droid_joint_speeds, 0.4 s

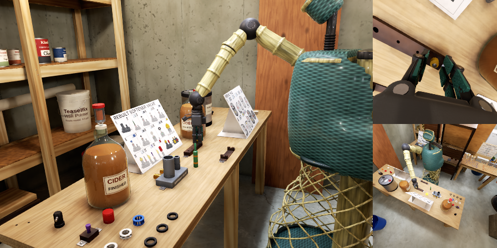R joints 128 -14 37 97 -35 -38 33, 645 195 45, 0 0 -100, 49 -87 0, 36. Torso joints 562. Base. Camera -308 1374 564, 64 -72 -27, -76 -65 -4

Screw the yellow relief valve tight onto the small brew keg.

[0.01, -0.02, -0.01, 0.00, -0.01, 0.01, 0.01, 0.89, 0.000, 0.000, 0.000, 0.000]
